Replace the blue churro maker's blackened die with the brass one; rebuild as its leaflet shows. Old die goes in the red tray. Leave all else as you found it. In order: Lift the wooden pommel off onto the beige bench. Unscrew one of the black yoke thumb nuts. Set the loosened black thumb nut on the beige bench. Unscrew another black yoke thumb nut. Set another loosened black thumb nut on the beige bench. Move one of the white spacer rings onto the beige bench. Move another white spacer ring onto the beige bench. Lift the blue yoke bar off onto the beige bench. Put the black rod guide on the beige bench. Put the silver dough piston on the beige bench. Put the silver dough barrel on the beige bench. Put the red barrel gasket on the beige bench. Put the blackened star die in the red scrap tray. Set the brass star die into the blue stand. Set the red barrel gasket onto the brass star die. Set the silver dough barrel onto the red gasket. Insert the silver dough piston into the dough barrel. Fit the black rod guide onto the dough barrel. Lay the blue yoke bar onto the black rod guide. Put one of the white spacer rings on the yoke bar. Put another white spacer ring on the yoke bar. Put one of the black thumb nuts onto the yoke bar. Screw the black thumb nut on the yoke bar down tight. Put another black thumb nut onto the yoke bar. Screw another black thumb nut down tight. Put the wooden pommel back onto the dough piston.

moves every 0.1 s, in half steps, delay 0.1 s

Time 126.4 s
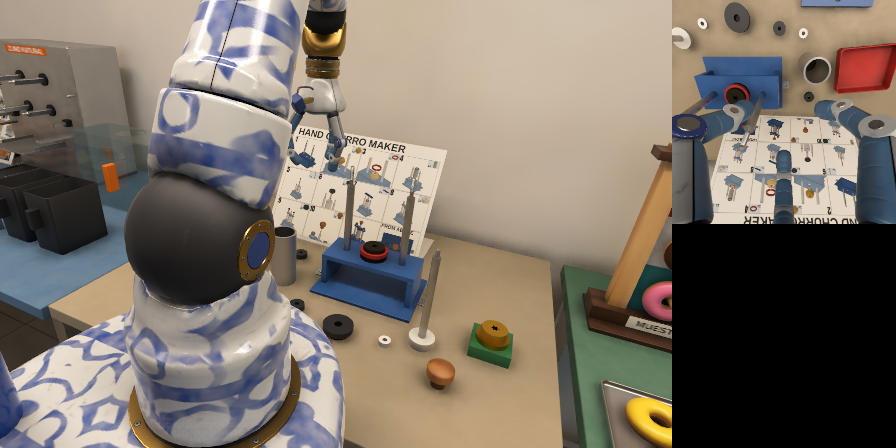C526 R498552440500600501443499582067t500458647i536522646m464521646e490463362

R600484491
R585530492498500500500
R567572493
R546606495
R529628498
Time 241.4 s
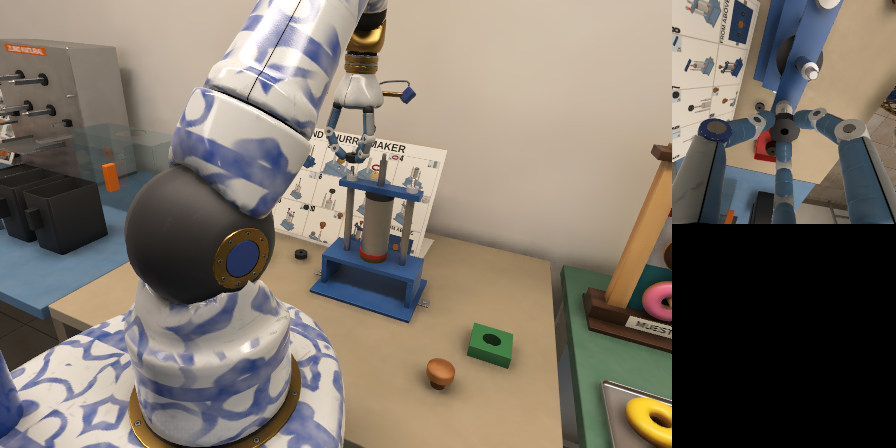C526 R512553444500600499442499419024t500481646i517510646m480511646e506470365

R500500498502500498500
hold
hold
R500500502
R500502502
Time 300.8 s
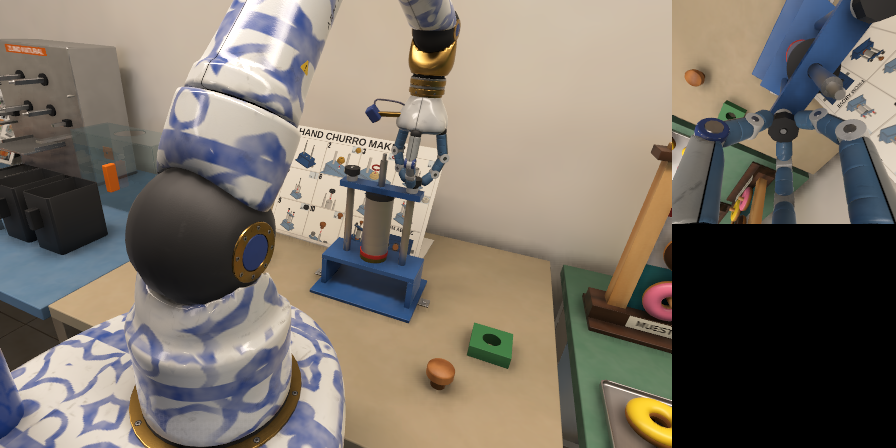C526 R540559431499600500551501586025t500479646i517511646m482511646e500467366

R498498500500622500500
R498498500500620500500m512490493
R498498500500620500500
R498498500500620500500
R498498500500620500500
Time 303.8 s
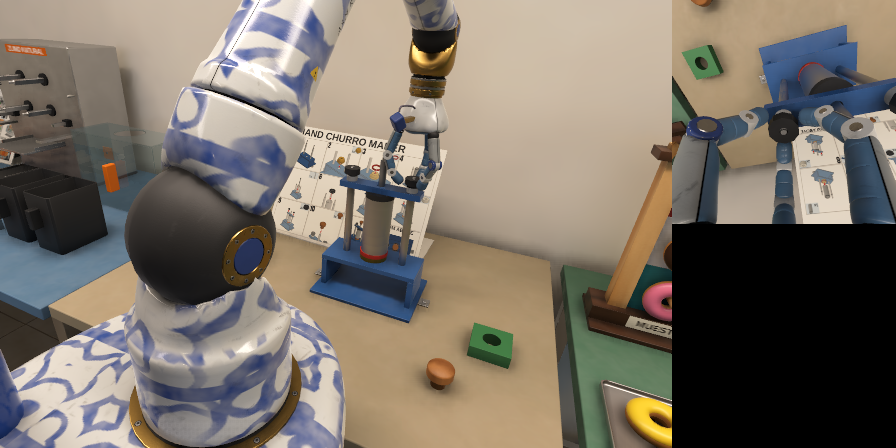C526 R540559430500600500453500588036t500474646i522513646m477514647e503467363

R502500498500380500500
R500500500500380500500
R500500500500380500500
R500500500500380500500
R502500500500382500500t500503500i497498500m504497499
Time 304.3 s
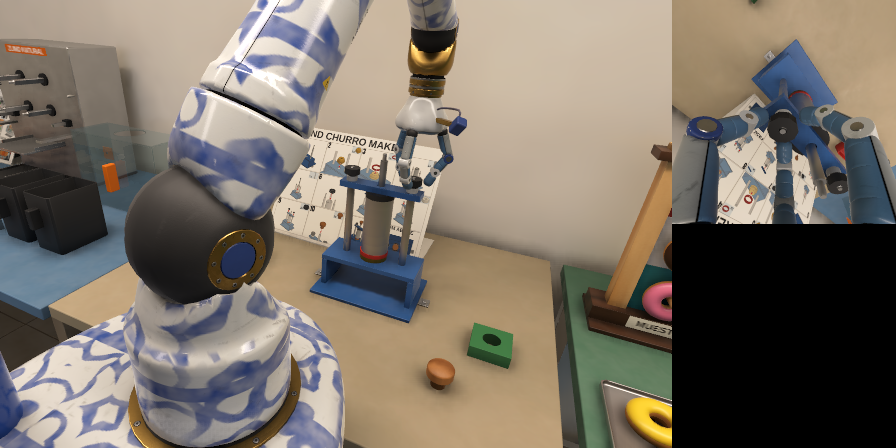C526 R540559430500600500400500495036t500474646i523513646m477514647e509468360

R500500500502392500500t500504500i496498500
R500500500502412500500i496498500m505497500
R500500500500448500500t500504500i496498500m500501500
R500500500500492500500t500504500i496498500m500501500
R500500500500544500500t500501500i498499499m503499499
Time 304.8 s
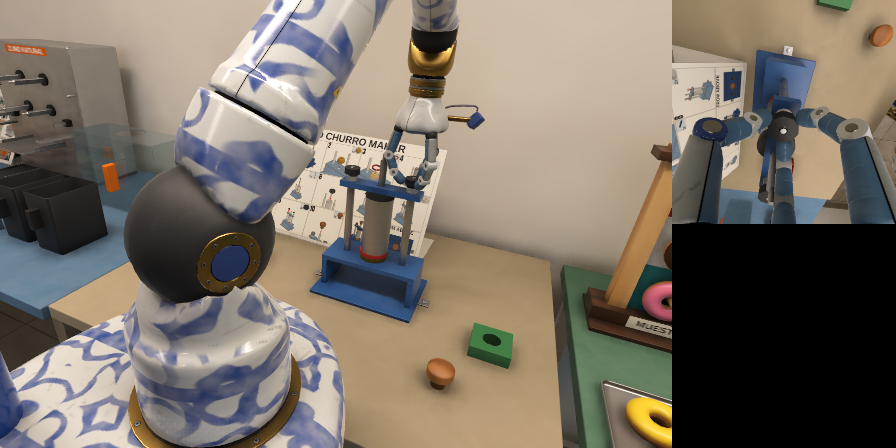C526 R540559430500600501430501429028t500478646i519511647m480512647e513469357

R500500498500584500500t500504498i494496497m508495497
R498500500500606500500t500508496i489494494m513491494
R498500500500616500500t500510495i487493493m514490493
R500498498500620500500m512491494
R500498498498620500500i489494495
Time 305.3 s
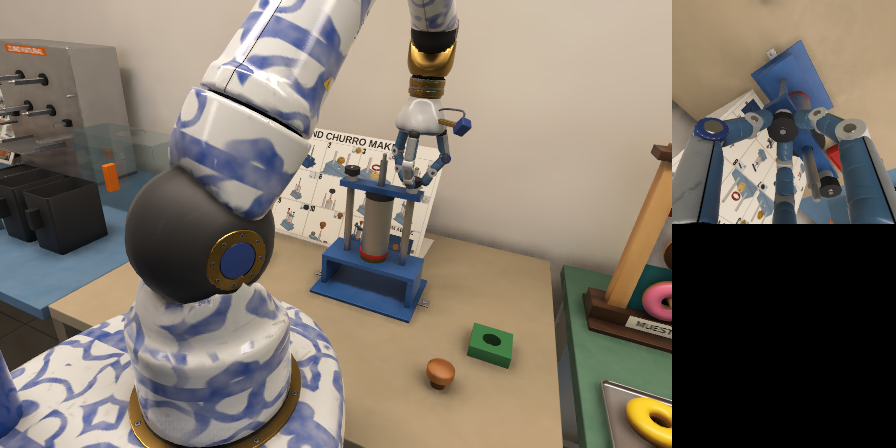C526 R540559430500600501400500506025t500479646i517510645m482511646e509468360

R500498500498620500500
R498498500500622500500i489493495
R498498498500620500500
R498498498498620500500
R498498500498622500500
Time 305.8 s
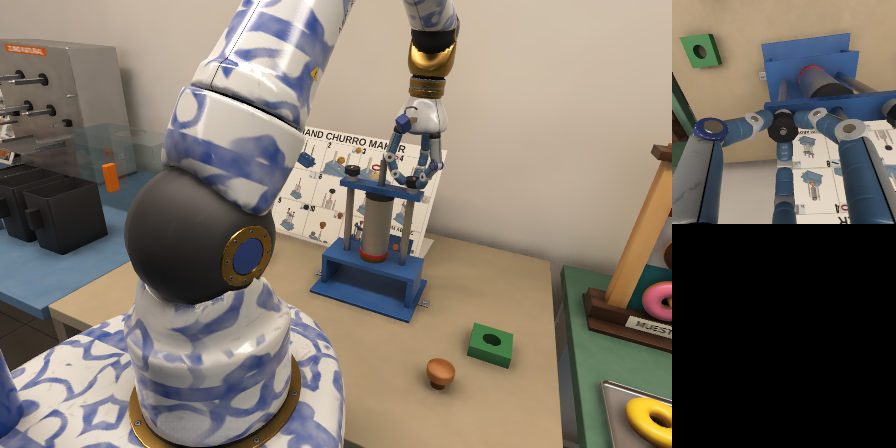C526 R540559430500600500462500593025t500479646i517510646m482512646e504467363

R498498500500620500500m512490493
R498498498500620500500
R498498498500620500500
R498498500498620500500
R498498500498620502500
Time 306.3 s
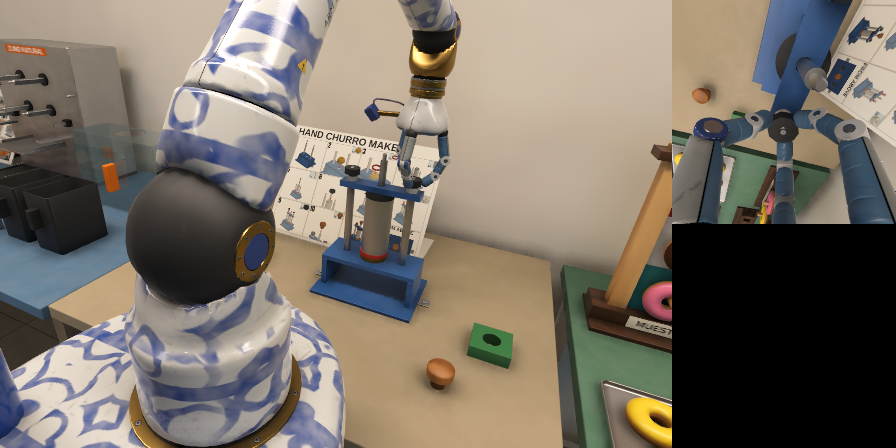C526 R540559431499600501567500574025t500479646i517510646m482512646e499467366

R498498500500622502500
R498498500500620500500i489492494m511489494
R498498500500620500500
R498498500498620500500
R498498500498620500500
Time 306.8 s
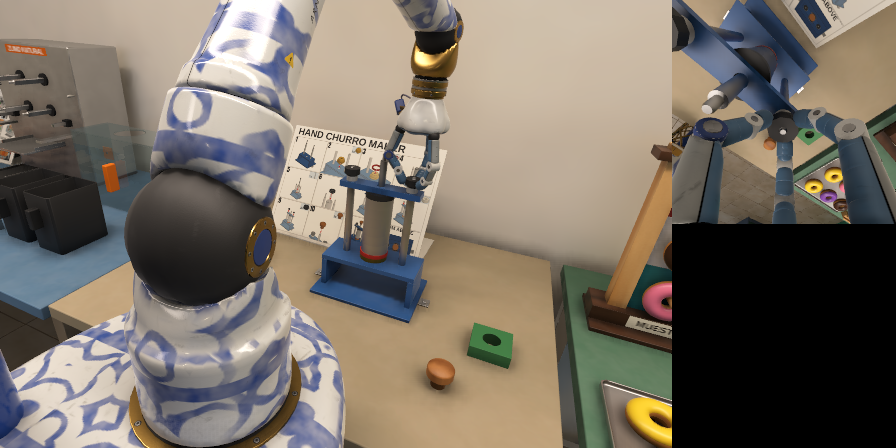C526 R540559431499600501596501472025t500479646i518509646m482511646e494468369

R498498500500622500500
R498498502500622500500
R500498502498618500500i487496494m509487494
R502500500498608500500i485499494m507489495
R500498498500590500500t500506498i488504497m504488496
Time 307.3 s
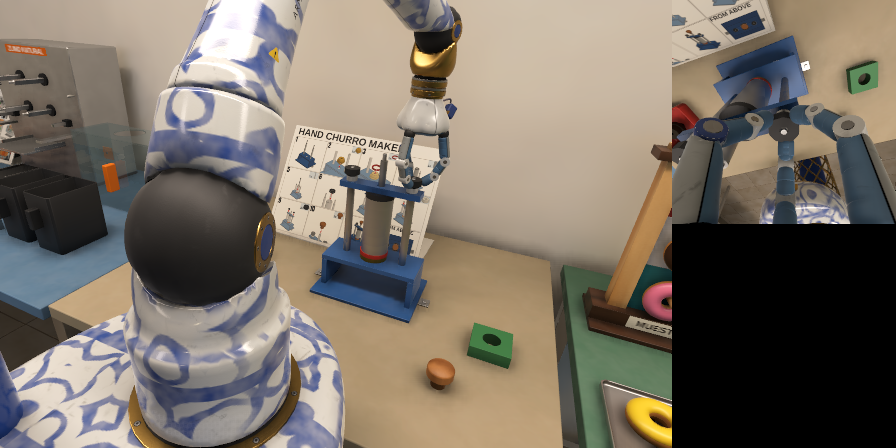C526 R540559431500600501518501402024t500480645i519503645m484513646e488469373

R498498500500550500500t500507498i487506497m505485495
R498500500t500508497i485506496m506483494
R500500500500490500500i484507496m506482494
Ri484508495
Ri484508495
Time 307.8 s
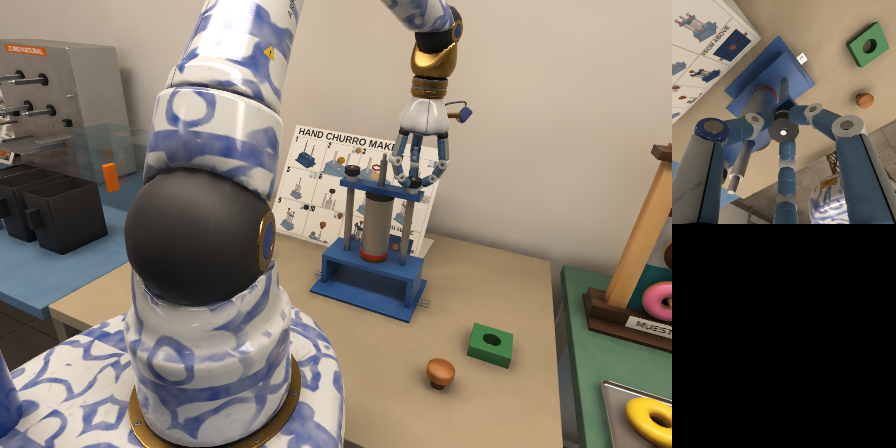C526 R541559431500600501493501400024t500480646i519504645m483514646e487470374

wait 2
Rt500504498i494501498m505493497
Rt500500501i500499500m501500500
Rt500499500i501500500m499500500
Rt500498500i501502500m498500500
Rt500498499i501503500m497500500
R500496498t500497500i501503500m497501500
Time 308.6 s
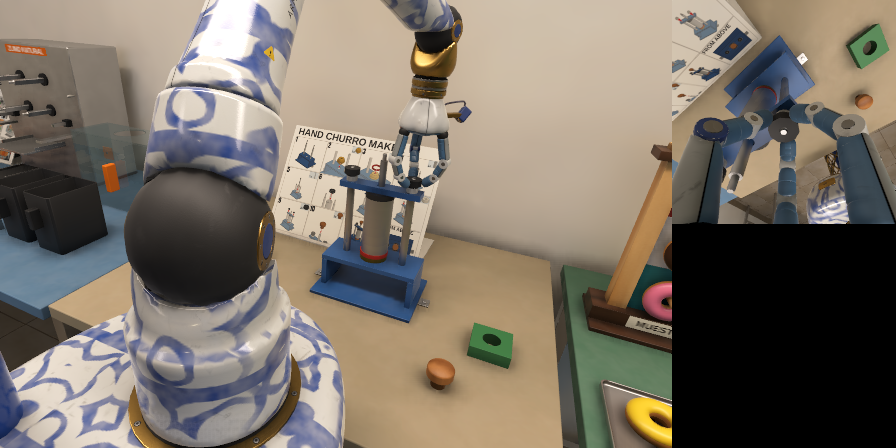C526 R540559431500600501493501400028t500478646i521503645m483515647e487470374

R500474498i502503500m497501500
R501452496500496500500
R502444482500476500500t500493500i507507500m493502500
R505454462500454500500t500489501i509509501m490503500
R511476425500430500500i507509501m491502500
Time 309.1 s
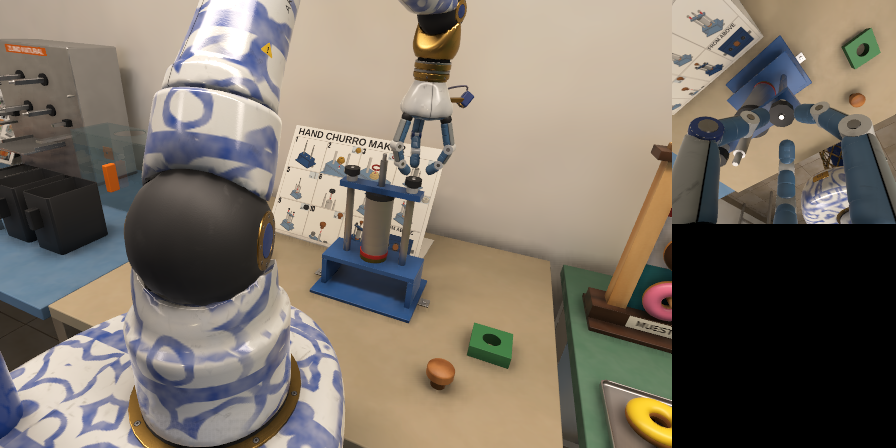C526 R540551429500600501500501400036t500474646i524508645m478516647e486467370

R513502392500414498500i504506501
R514530376500408498500t500498500
R514550376498410500500i501502500
R515568383498416500500
R514580389498422500500
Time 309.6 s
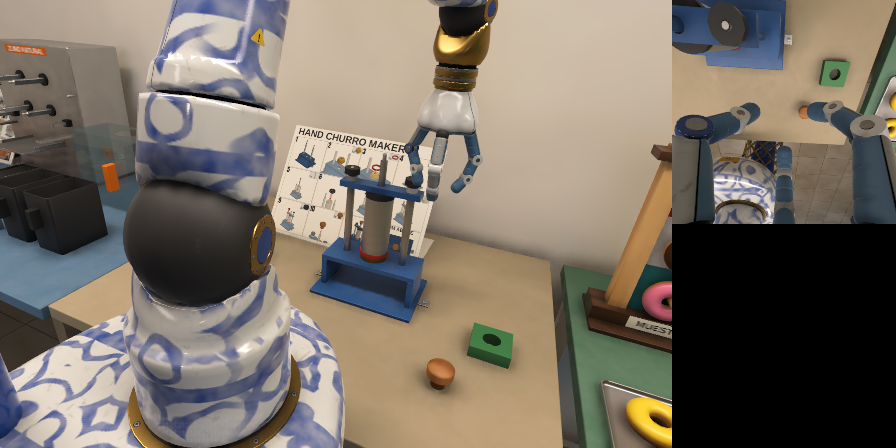C526 R544554402500600502568501427055t500464647i531517647m469518647e488458352

R512592398498426500500
R510602410498432500500
R508612426498440500500
R507618442500446498500
R505614462500458498500
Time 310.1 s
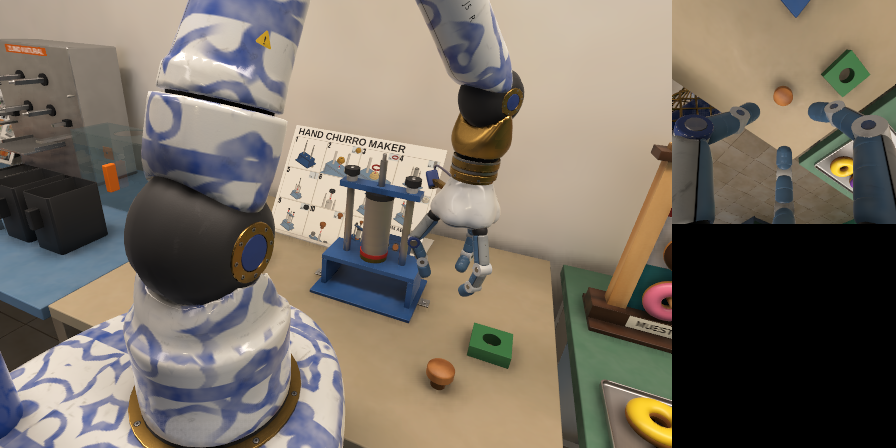C526 R547580376500600500599500484055t500464647i531518646m469518647e496459350

R502600478500470498500
R502574490500482498500
R500550498
R500524502
hold
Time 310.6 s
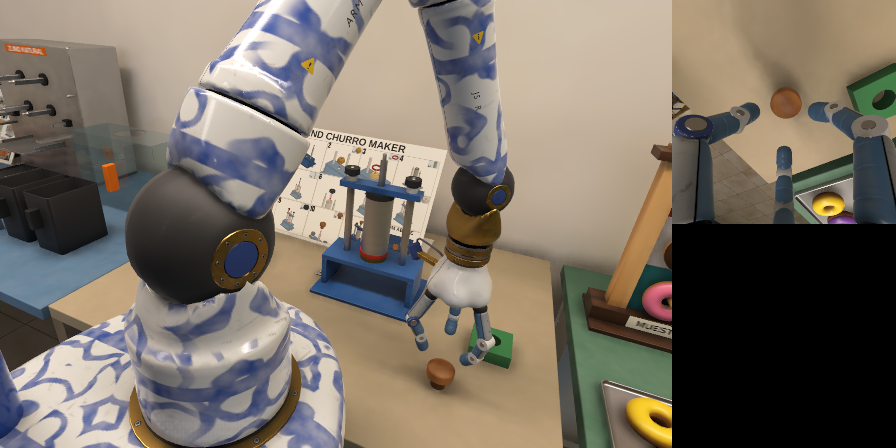C526 R548604370500600500600500509055t500464647i531518646m469518647e512469358

R498500500500500500500
hold
R500502500
R504514501
R506528503
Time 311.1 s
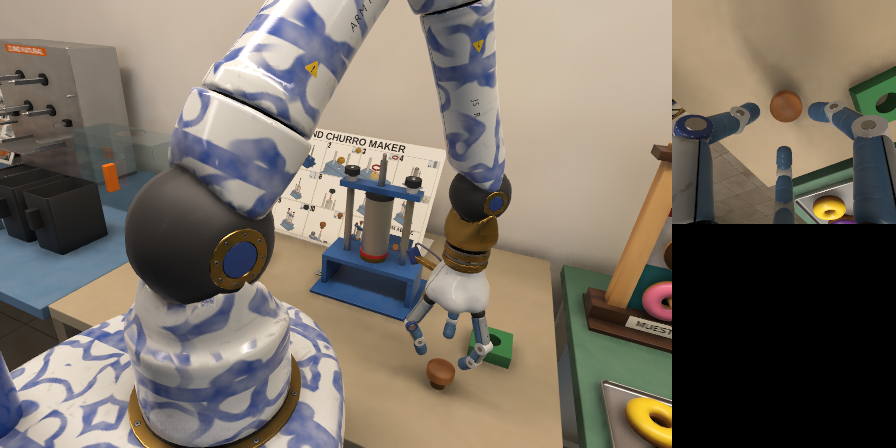C526 R548605370500600500600499509055t500464647i531518646m469518647e513469358

R504542503
R500548500t500503500i498499500m502498500
R500540500t500505500i496498500m504497500
R500528500t500505500i496498500
R500514500t500505500i496498500m504498500
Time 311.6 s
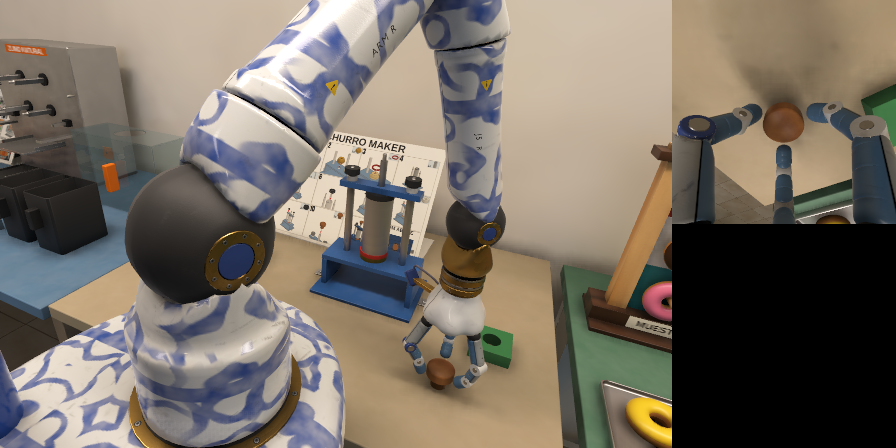C526 R549616370500600500600500508049t500468647i529517646m472516647e521476361

Rt500505500i496498500m504498500
Rt500505500i496498500m504498500
Rt500505500i496498500m504498500
Rt500501500i496498500m501500500
Rt500516493i480489491m520488490
Rt500531482i463478474m538478473
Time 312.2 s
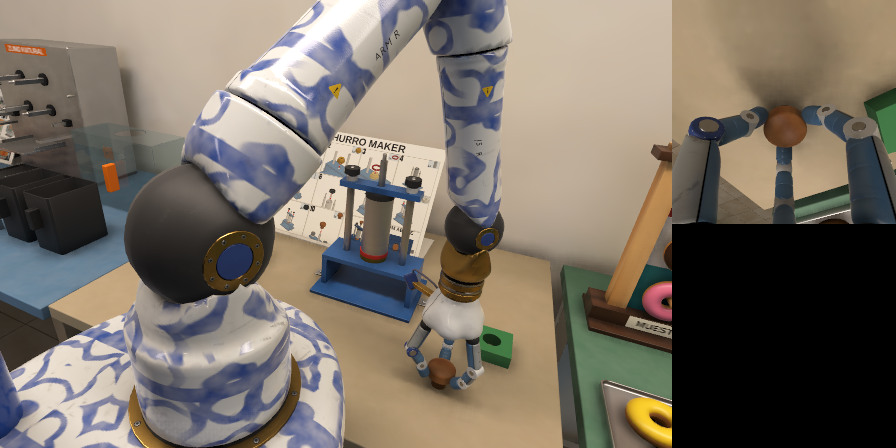C526 R549617371500600500600500508039t500473647i524514647m476514647e522477361

Rt500541471i454473455m547473455
Rt500540472i454473456m546473456
Rt500539473m545473457
Rt500538474
R500496500
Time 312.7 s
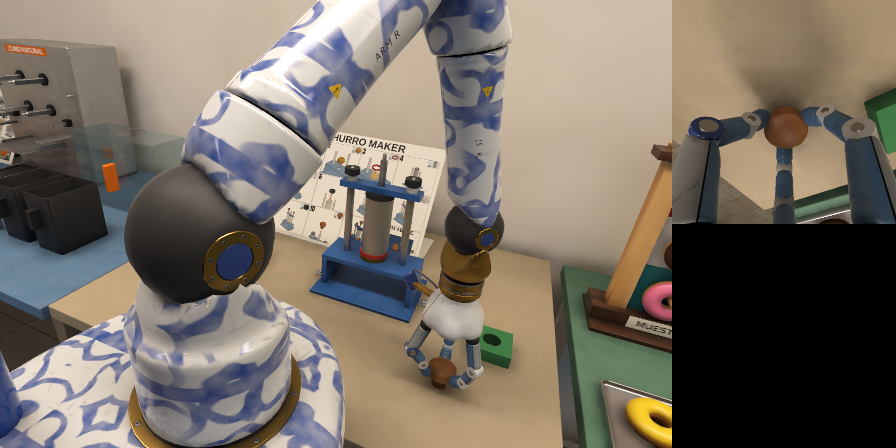C526 R549617370500600500600500508034t500477645i523514646m478513646e522478361

R500474500
R498446502500496500500
R496412509500482500500
R494388519500466502500
R489376535500452502500
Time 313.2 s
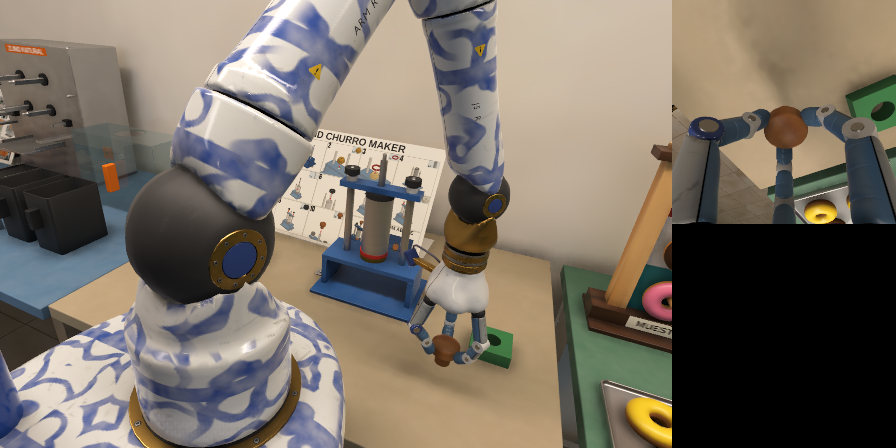C526 R548603372501600501598499517034t500477645i523514646m478513646e514470358

R484376550498444500500
R479380563498440500500
R477384573498438502500
R476390581498434502500
R472394588500432502500
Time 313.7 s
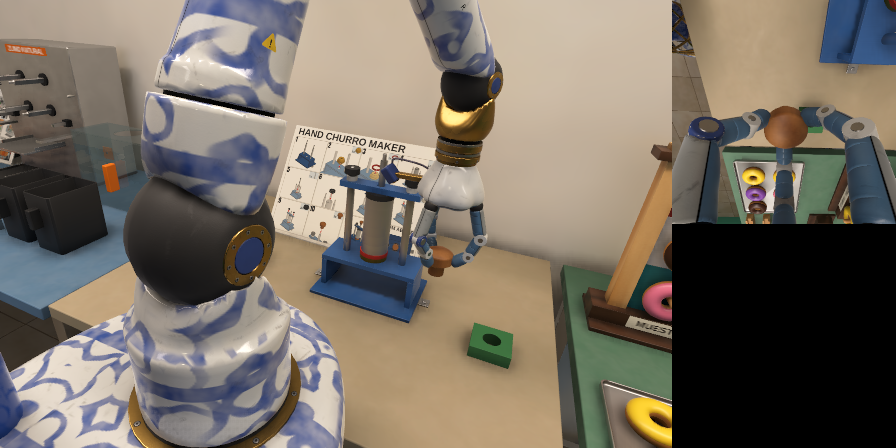C526 R543570388501600500576499565034t500477645i523514646m478513645e494457347

R469398594500430502500
R469404596500426500500
R468410602500422500500
R467416606500418502500
R464426611500412502500
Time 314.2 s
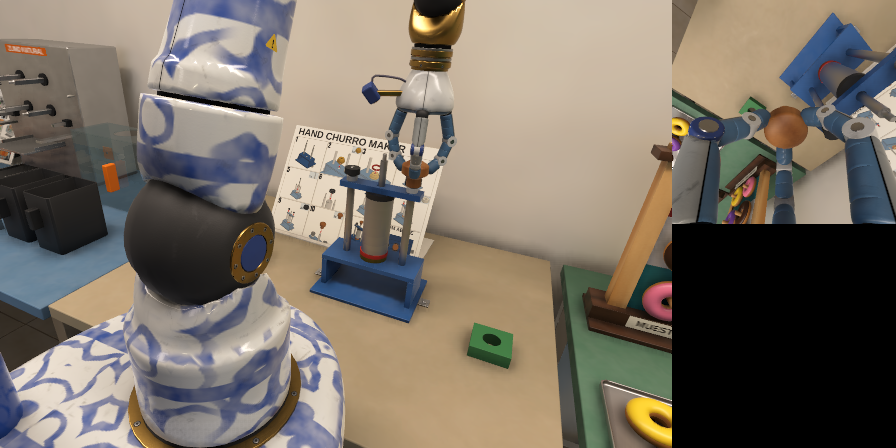C526 R535544413501600500518500598034t500477645i523514646m478513645e490456347

R464442609500410502500
R470472590502418500500
R479502565502430500500
R489522535502454500500
R495532515502476500500
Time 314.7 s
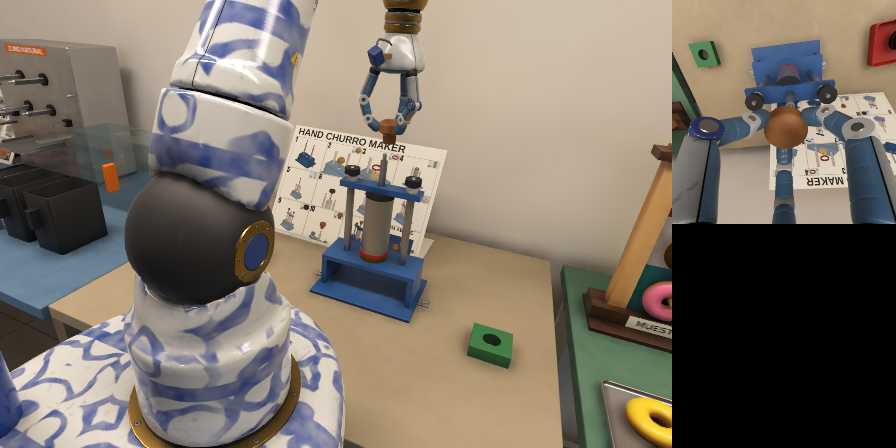C526 R527536435500600500448500586034t500477645i523514646m478513645e494463360

R499524504500490500500
R500508500500496500500
hold
hold
hold
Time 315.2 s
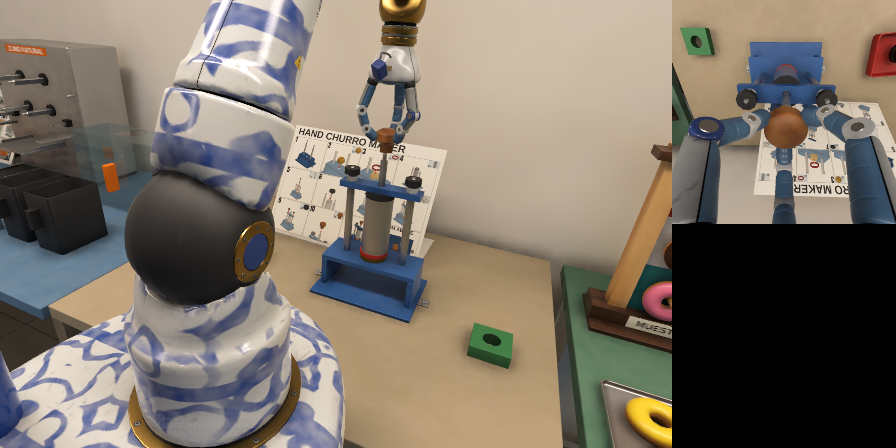C526 R527540436500600500442500582034t500477645i523514646m478513645e495464362

R499500504
R499502504
R500506502
R500508500
R500510500
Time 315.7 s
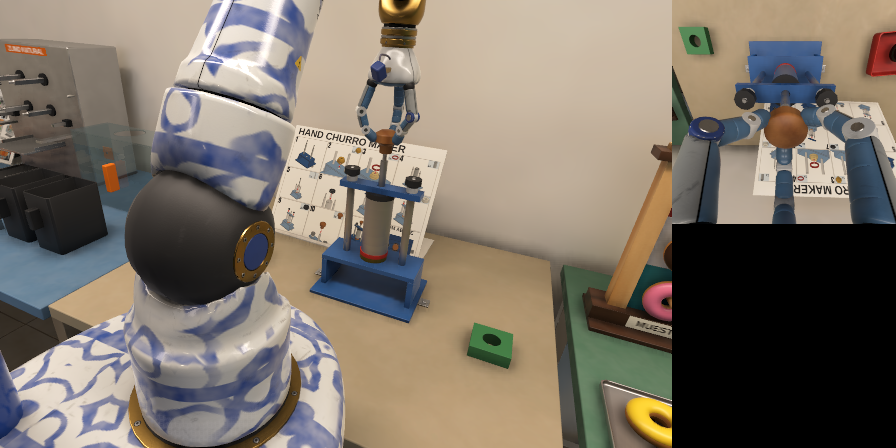C526 R527541437500600500442500582034t500477645i523514646m478513645e495464363

R500510500
R500510498t500537475i455473455m546474457
R500510498
R500510500
R500508500
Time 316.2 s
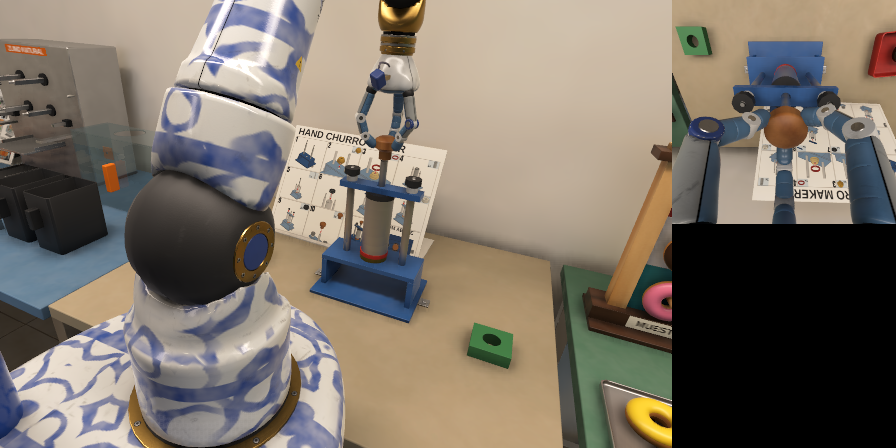C526 R527544437500600500442500582034t500477645i523514646m478514645e495464363

R500504500
R500500500
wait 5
R500506500
R500512500
R500516500
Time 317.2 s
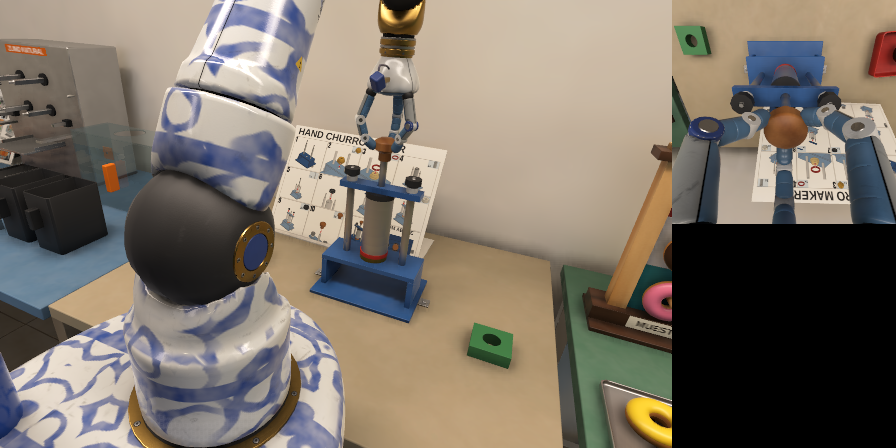C526 R527544437500600500442500582034t500477645i523514645m478513645e495464363

R500518500i455473457m546474458
R500512500
R500502500t500538474i455473459m545473458
R502496500
R500490500
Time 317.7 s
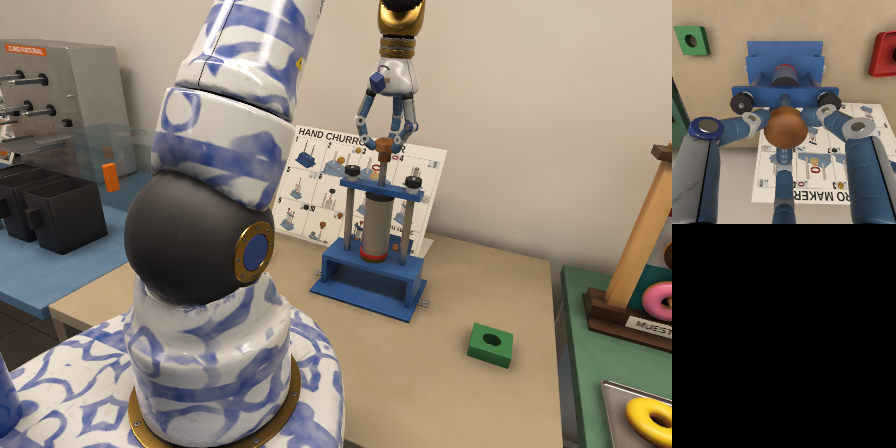C526 R527545437500600500442500582034t500477645i523514645m478513645e495464363

R500488500
hold
hold
hold
R500504500
R500508500t500531482i463478472m538478472
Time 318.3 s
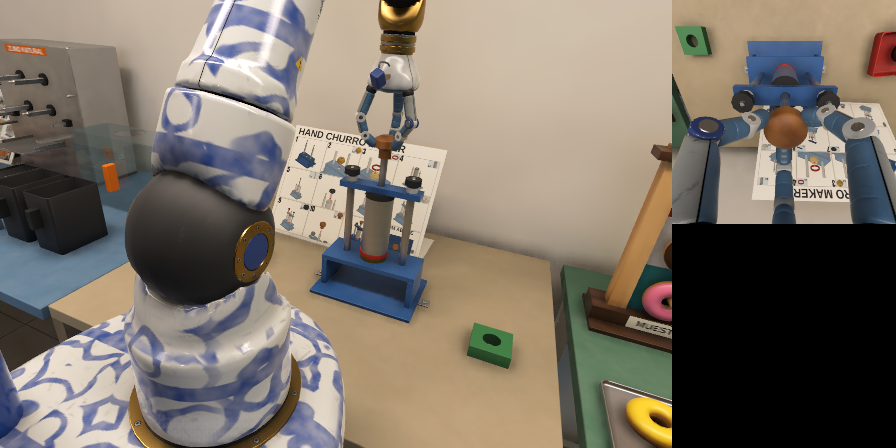C526 R527543437500600500442500582034t500477645i523514645m478513645e495464363

Rt500511496i485491494m515491494
R500502498t500499500i500500501m500500501
Rt500499500i501500500m499500500
Rt500499499i501501499m499501499
Rt500499499i501501499m499501499
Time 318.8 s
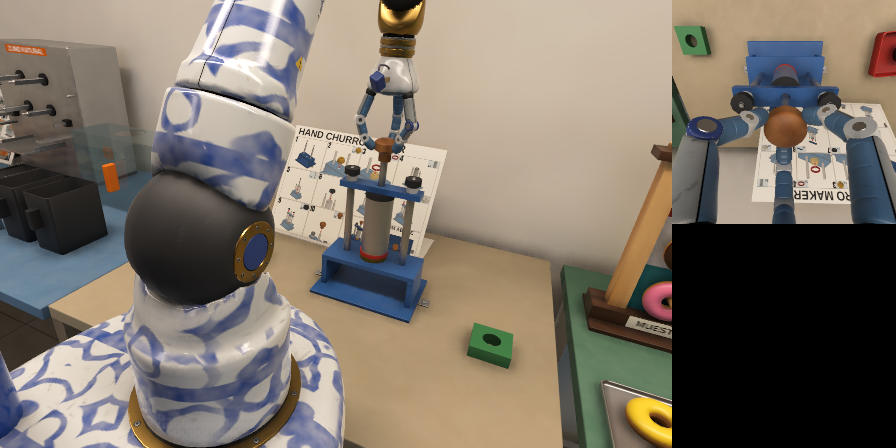C526 R527544437500600500442500582040t500474646i525515646m476514646e495464363

R500496500t500495500i504502500m496502500
R500476500t500492501i505503501m494503501
R498454500t500494501i503502501m496502501
R495438493t500492501i506503500m493504500
R491430482t500490501i508504500m492505500
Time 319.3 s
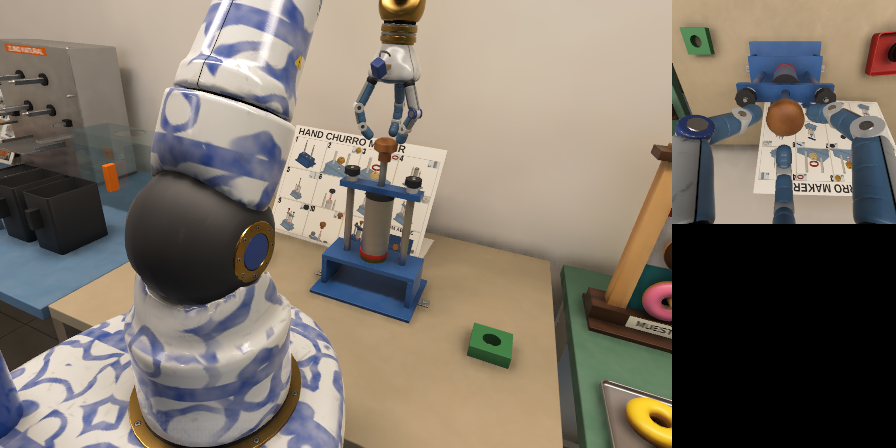C526 R526538437500600500442500582052t500466646i529518647m471517647e495464362

R483436462m493504500
R472446444
R466458432
R467468430
R471480441
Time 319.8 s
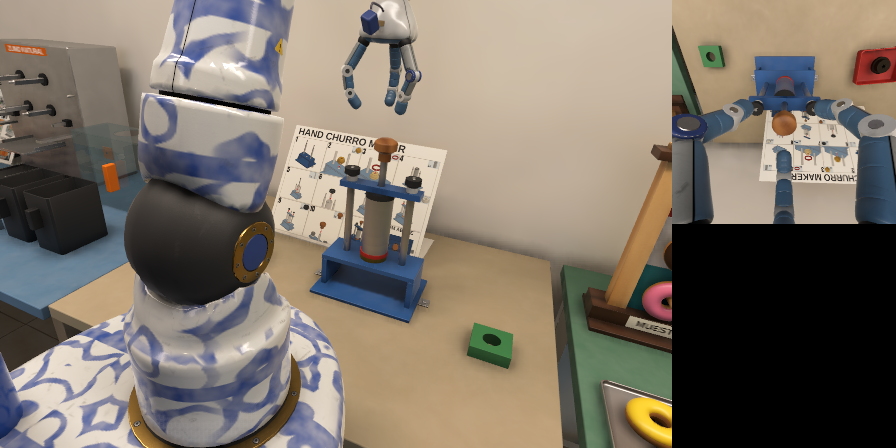C526 R520523424501600501442500582069t500457647i537521646m463521647e488457350

R477488453
R485494471
R493498484
hold
hold
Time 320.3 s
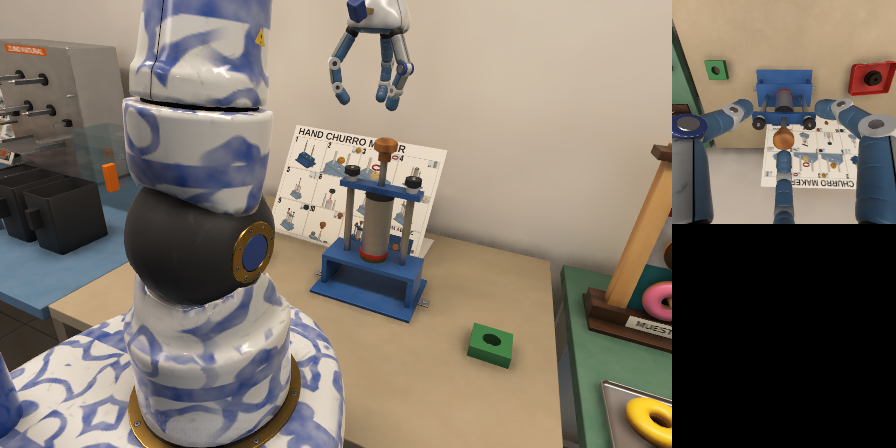C526 R516521415500600501442500582069t500457647i537521646m463521647e483453339

hold
hold
hold
hold
hold
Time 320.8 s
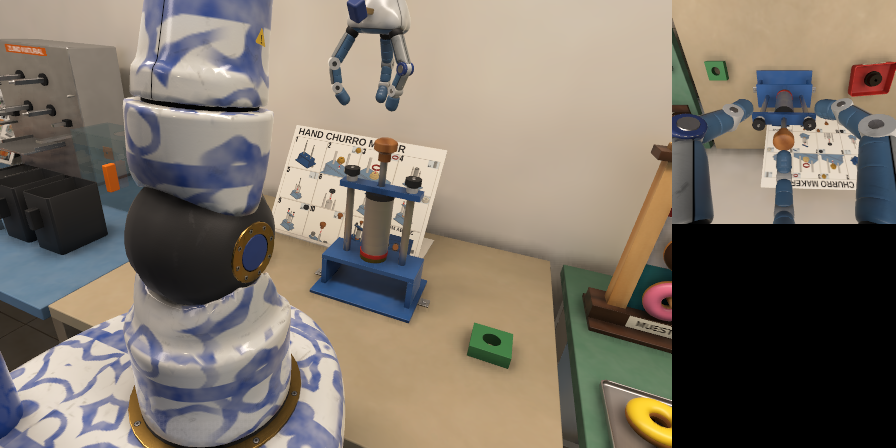C526 R516521415500600500442500582069t500457647i537521646m463521647e483454340

hold
hold
hold
hold
hold
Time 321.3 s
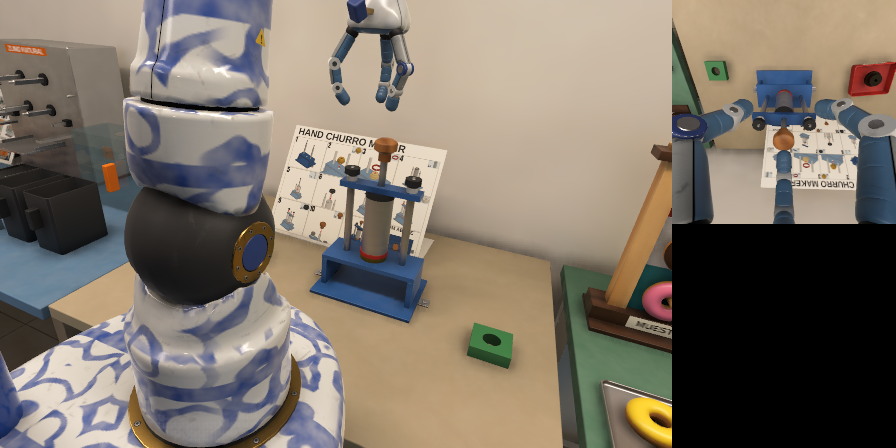C526 R516521415500600500442500582069t500457647i537521646m463521647e483454340

done
